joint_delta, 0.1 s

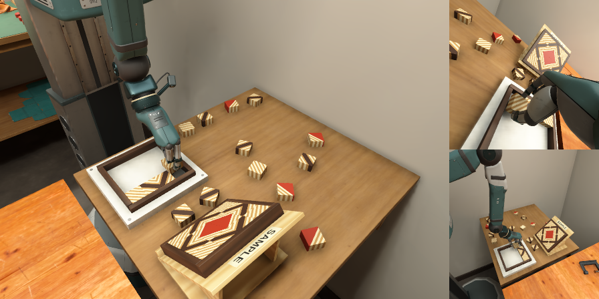R joints 13 63 128 -46 2, 448 -76 59, -3 3 -100, 97 -26 -3, 21, tips 15 22 124, 15 71 125, 7 45 64. Torso joints 899. Base. Camera 913 -381 575, -51 54 -67, 73 68 0

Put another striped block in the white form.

R503509495496497485t501507499i501493499m500500501 B500500500
